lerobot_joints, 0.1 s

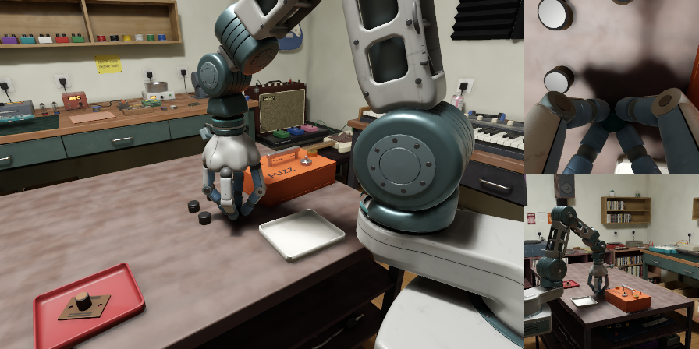R joints -24 6 10 124 0 46 148, 510 161 913, 0 0 -100, -65 -76 0, 18, tips 0 -16 158, 19 0 157, 0 20 158, -18 0 157. Torso joints 584. Base. Camera 29 404 1222, 77 -50 -41, -55 -83 -3
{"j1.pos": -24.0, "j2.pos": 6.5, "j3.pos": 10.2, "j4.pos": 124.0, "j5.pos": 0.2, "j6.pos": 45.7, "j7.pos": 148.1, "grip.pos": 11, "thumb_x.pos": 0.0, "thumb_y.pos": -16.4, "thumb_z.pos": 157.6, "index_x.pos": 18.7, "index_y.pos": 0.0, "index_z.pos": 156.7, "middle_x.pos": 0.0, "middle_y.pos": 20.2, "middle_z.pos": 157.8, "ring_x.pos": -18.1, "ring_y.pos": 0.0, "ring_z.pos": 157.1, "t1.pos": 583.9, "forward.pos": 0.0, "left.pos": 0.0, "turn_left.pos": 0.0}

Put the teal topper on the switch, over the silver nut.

{"j1.pos": -23.2, "j2.pos": 7.0, "j3.pos": 4.3, "j4.pos": 119.8, "j5.pos": 0.2, "j6.pos": 56.0, "j7.pos": 147.2, "grip.pos": 2, "thumb_x.pos": 0.0, "thumb_y.pos": -3.4, "thumb_z.pos": 150.9, "index_x.pos": 2.5, "index_y.pos": 0.0, "index_z.pos": 148.2, "middle_x.pos": 0.0, "middle_y.pos": -0.5, "middle_z.pos": 147.0, "ring_x.pos": 0.0, "ring_y.pos": 0.0, "ring_z.pos": 147.4, "t1.pos": 584.0, "forward.pos": 0.0, "left.pos": 0.0, "turn_left.pos": 0.0}
